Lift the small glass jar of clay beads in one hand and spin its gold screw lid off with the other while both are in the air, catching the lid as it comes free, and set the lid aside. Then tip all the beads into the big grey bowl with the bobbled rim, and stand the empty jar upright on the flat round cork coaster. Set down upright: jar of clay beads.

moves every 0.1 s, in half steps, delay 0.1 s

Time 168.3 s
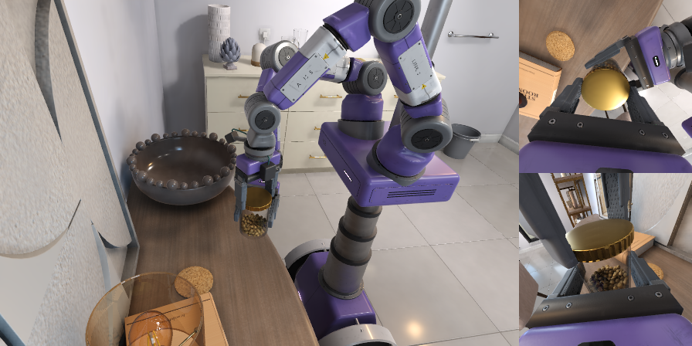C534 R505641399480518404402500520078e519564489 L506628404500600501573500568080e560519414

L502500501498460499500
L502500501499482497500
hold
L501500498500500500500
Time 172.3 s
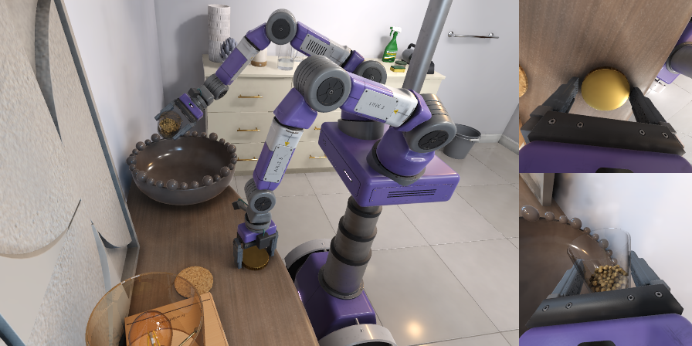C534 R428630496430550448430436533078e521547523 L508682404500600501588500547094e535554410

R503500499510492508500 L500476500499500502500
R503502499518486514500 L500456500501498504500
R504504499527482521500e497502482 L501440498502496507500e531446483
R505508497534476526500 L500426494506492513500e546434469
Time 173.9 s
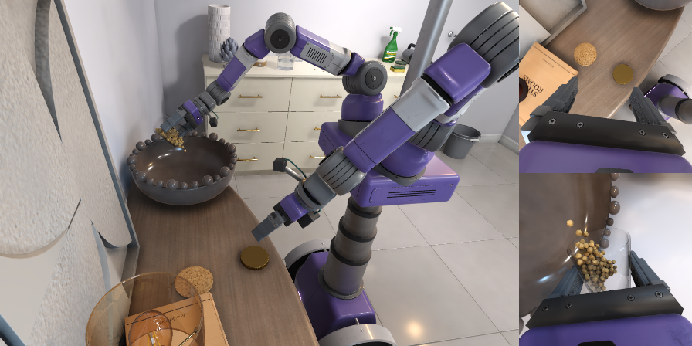C534 R430634495430550448491423437078e519550512 L515629382450583524563516576094e591524376

R501502503527482521500 L524450434520486521500
R500502500527482519500 L523454436521488520500
R500502500527480519500 L522460440521490520500
R500502500525480521500 L518470453516492516500
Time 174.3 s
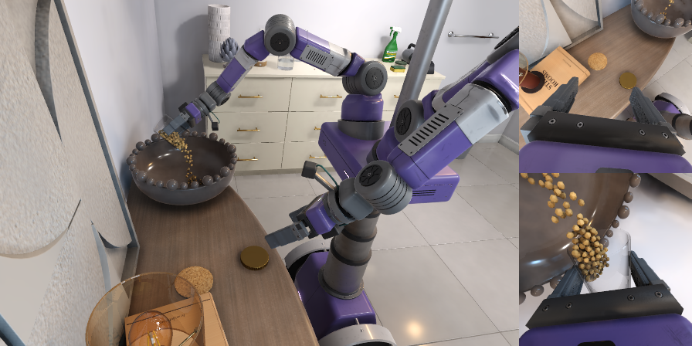C534 R429635495430550449512438423078e519551510 L520619369436571530553513584094e606525372

R500502500525482519500 L513480466511494510500
R500502500520486515500 L506488481507496504500
R500500500515490511500e499506485
R502500501508494507500 L501500498502500501500
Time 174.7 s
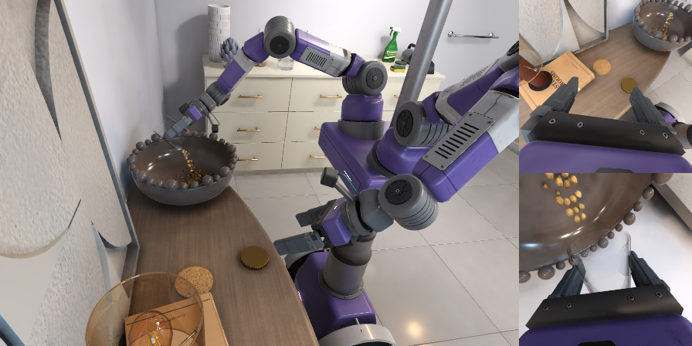C534 R429636495430550448530455416078e519552507 L522615362431564532549510587094e611527371

R502500501505496504500
hold
hold
hold
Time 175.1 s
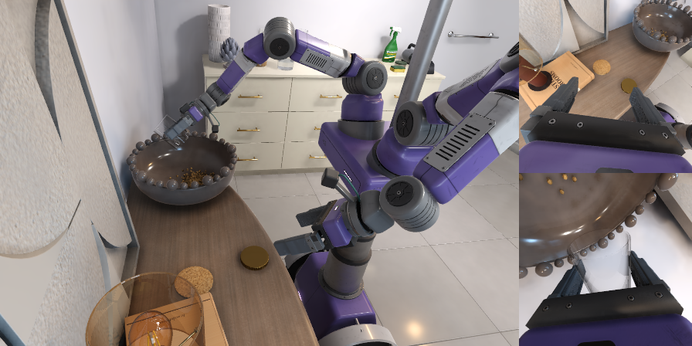C534 R430636495430550448533458415078e519553506 L522615362430564533549509587094e611527371

hold
hold
hold
R504492489493502496500
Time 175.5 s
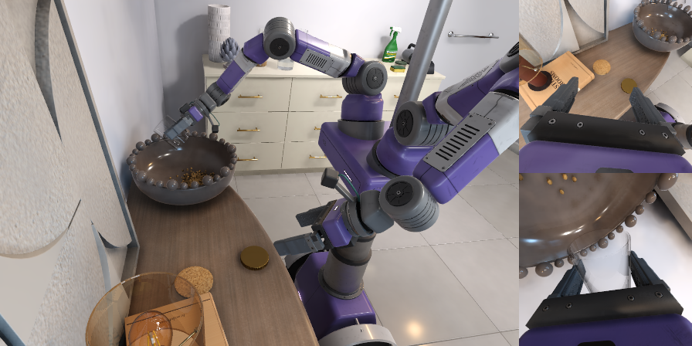C534 R430636495430550448532458415078e519553506 L522615362431564533549509587094e611527371

R509486473484506491500
R516476451474510483500
R524470428463512477500
R532470408453514470500
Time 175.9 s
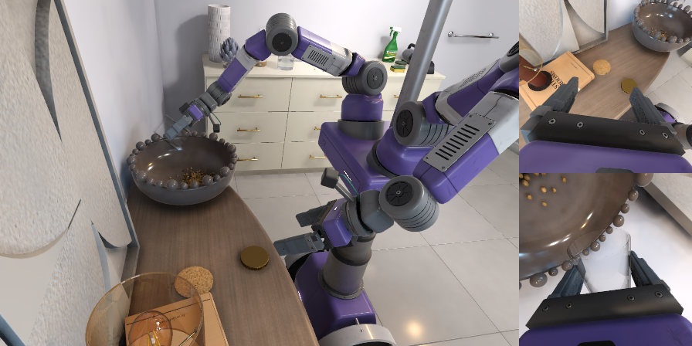C534 R432632488432548445523443421078e520550505 L522615362431564533549509587094e611527371

R536476396447516464500
R538482390446516459500
R540490391449514458500
R540494391449514458500
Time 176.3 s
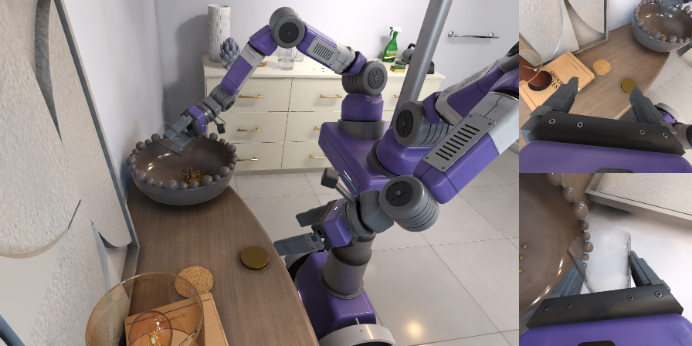C534 R440628465437543435495415448078e523544504 L522615362431564533549509587094e611527371

R539498389449514456500
R541502389452512455500e497514476
R540504391452510453500
R540508391452510453500
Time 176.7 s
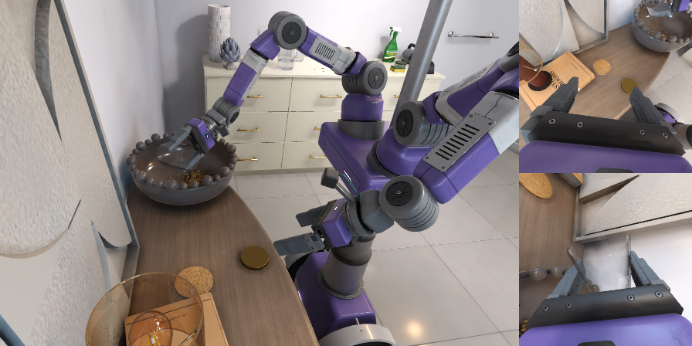C534 R448628441444537426462409484078e523545500 L522615362431564533549509587094e611527371

R539514395455510452500
R539518395456508450500
R539522395456506448500
R541528395459504446500
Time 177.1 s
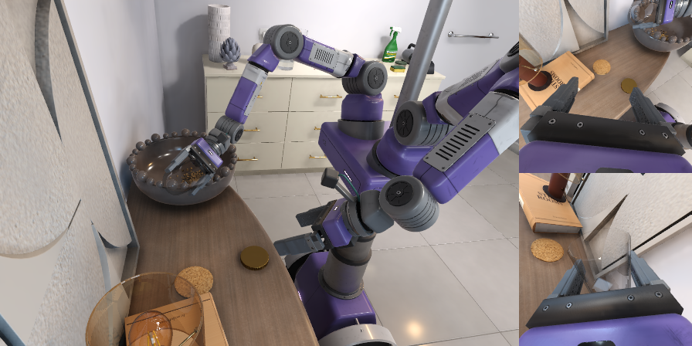C534 R457632415452528417428434519078e520556494 L522615362431564533549509587094e611527371

R539534399459504445500
R536542402461504445500
R534552408463502446500
R529560423469500452500
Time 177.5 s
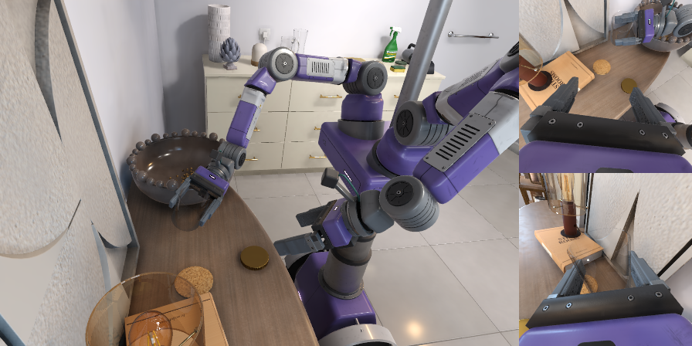C534 R465641394460521411409476535078e518574488 L522615362431564533549509587094e611527371

R524564439476500463500
R516556459485500476500
R510544476493500489500
R505522491497500497500
